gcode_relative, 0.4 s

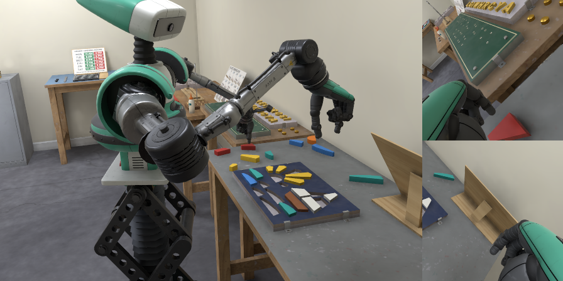R 476 -262 1219, 1 0 -100, 87 49 1, 27, tips 15 18 125, 15 76 126, 7 44 74, -10 40 66, -21 39 60. L 341 666 894, 0 3 -100, 6 -100 -3, 25, tips 15 -19 124, 15 -74 126, 6 -44 74, -10 -40 66, -22 -39 60. Base. Camera 233 -1201 1522, -4 95 -32, 100 2 -5

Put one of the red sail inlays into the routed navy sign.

T1 G91 G1 X0.0 Y0.0 Z0.0 A0.0 B0.0 C0.0 S27.1
T2 G91 G1 X0.0 Y0.7 Z-23.2 A0.0 B0.0 C0.0 S21.3
T2 M100 (thumb) -0.1 -1.9 -0.3
T2 M100 (index) 0.3 3.3 0.0
